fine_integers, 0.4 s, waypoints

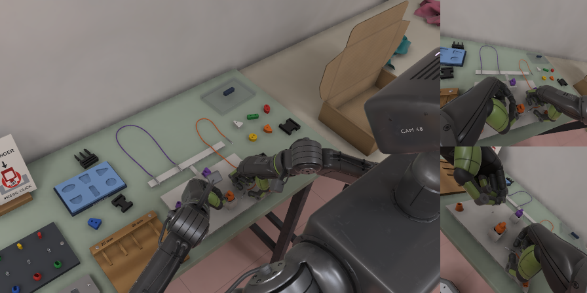R 374 -57 8, 1 13 -99, 95 30 5, 7, tips 18 31 107, 18 62 108, 7 43 74, -10 41 66, -21 39 60. L 374 30 74, -10 -79 -60, -99 0 16, 0, tips 17 -41 104, 19 -51 106, 7 -44 63, -11 -43 56, -22 -42 51. Base. Camera -49 461 901, 48 -47 -74, -63 -77 8
37363,-5694,811,-18091,-24795,-1681,654,1768,3122,10658,1783,6213,10767,659,4339,7407,-964,4062,6569,-2143,3926,5954,37411,3013,7366,16952,-15656,6658,0,1654,-4131,10376,1944,-5098,10598,671,-4435,6333,-1051,-4291,5620,-2187,-4153,5147,0,0,0

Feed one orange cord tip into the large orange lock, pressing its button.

37644,-5666,211,-17936,-24822,-1620,680,1764,3143,10655,1785,6214,10831,653,4322,7420,-964,4060,6530,-2144,3941,5934,37473,3031,7336,17028,-15597,6693,0,1766,-3801,10461,2006,-5389,10719,670,-4449,6391,-1043,-4286,5715,-2163,-4178,5225,4,23,-1
